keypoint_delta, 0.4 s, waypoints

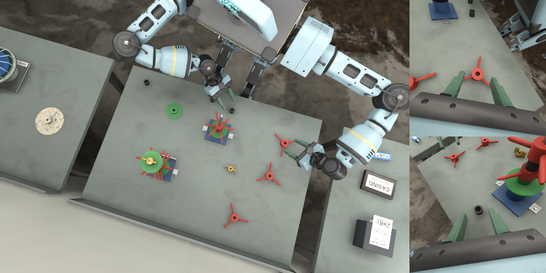R 108 1104 386, 48 71 -52, -73 0 -68, 49. L 382 1105 187, -48 71 52, 74 0 68, 58. Camera 1960, 0 98 20, 100 0 0

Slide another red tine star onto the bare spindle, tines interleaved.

R517532480501501501502501500 L500500500
